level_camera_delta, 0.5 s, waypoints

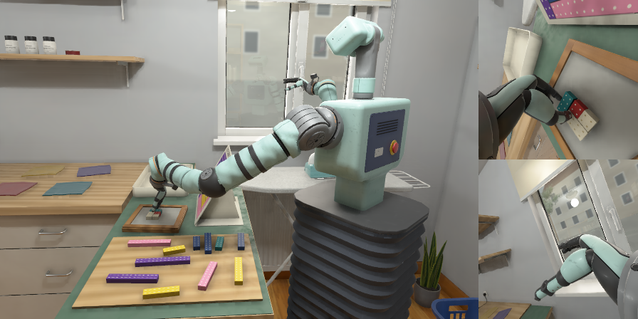R 222 52 1530, -97 19 14, 6 -38 92, 81, tips 13 -10 103, 18 89 104, 3 90 105. L -314 511 1119, -32 92 -22, -3 -25 -97, 15, tips 13 -20 104, 13 -59 105, 5 -36 62. Base. Camera 551, 0 27 96, 100 -2 0

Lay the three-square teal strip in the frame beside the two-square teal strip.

R499500500500500500500 L500497499500500500499t500500500i500501500m500499500 B500500500
